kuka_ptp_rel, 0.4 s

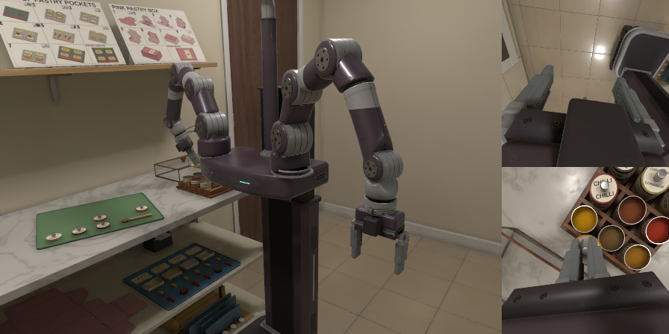R joints 102 33 24 90 -29 49 -39, -98 -530 104, -31 29 -91, 66 75 1, 12. L joints 72 20 32 100 0 27 -72, 172 527 98, 0 0 -100, 0 -100 0, 94. Torso joints 765. Base. Camera 885 858 542, -67 -69 -27, -71 71 -4

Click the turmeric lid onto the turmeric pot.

R: PTP_REL {A1 0.84, A2 -0.67, A3 0.52, A4 0.86, A5 -0.96, A6 -0.74, A7 0.08}
R: GRIP(0.3)
L: PTP_REL {A1 0.06, A2 -0.01, A3 0.00, A4 0.01, A5 0.04, A6 -0.01, A7 -0.09}
